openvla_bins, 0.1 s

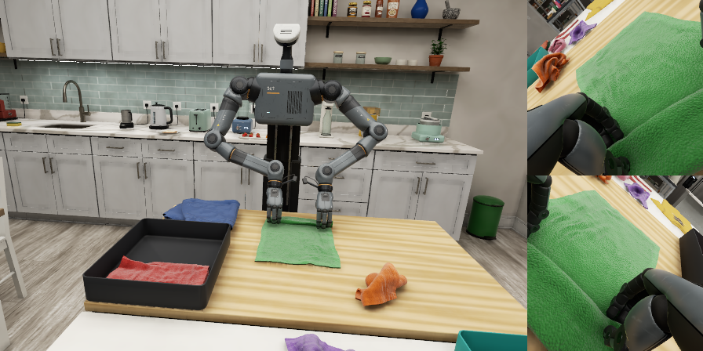R 58 191 1439, -2 92 39, -8 38 -92, 11, tips 17 37 121, 25 63 123, 6 65 123, -14 64 121. L 243 205 1413, -1 93 37, 7 -37 93, 22, tips 17 -28 124, 25 -67 125, 6 -67 124, -14 -64 121. Base. Camera 1388, 3 -96 -28

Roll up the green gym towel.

128 128 128 128 128 128 5 128 128 128 128 127 128 128 127 129 128 128 128 128 128 129 128 128 128 10 128 124 127 128 130 128 128 130 128 128 129 128 128 128 128
